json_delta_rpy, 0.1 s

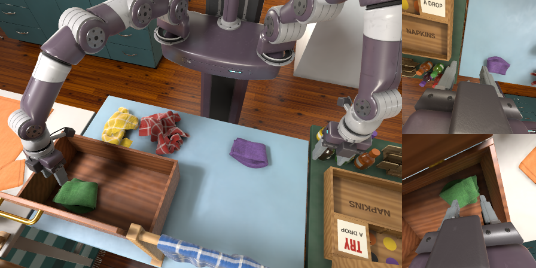R 626 -392 935, 22 -3 -97, -18 -98 -1, 50. L 395 386 1055, 1 1 -100, 0 -100 0, 56. Base. Camera 802 121 1657, -53 -14 -84, -27 96 1

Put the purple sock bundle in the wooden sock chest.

{"right": {"position": {"x": 0.4, "y": 0.0, "z": 0.2}}}
